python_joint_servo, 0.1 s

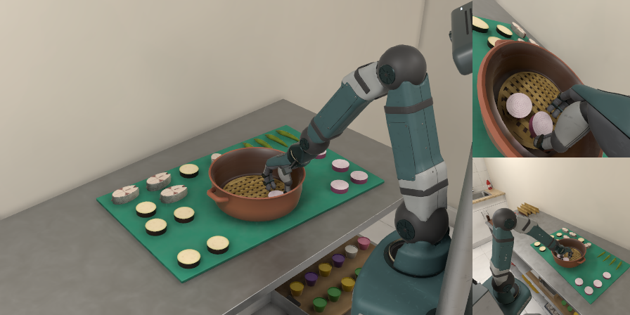R joints 21 12 133 -3 0, 488 -152 54, 0 0 -100, 93 -37 0, 50, tips 15 13 124, 21 78 125, 4 76 125. Torso joints 586. Base. Camera -178 1218 1080, 43 -74 -52, -86 -50 0
arm.servo_j([0.374, 0.213, 2.327, -0.045, 0.001])
arm.gripper.move(0.050)
arm.move_thumb(0.015, 0.013, 0.124)
arm.move_index(0.021, 0.078, 0.125)
arm.move_middle(0.004, 0.076, 0.125)
torso.move(0.586)
base.move(0.000, 0.000, 0.000)

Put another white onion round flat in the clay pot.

arm.servo_j([0.381, 0.125, 2.310, 0.059, 0.003])
arm.gripper.move(0.068)
arm.move_thumb(0.015, 0.006, 0.124)
arm.move_index(0.021, 0.087, 0.125)
arm.move_middle(0.004, 0.088, 0.125)
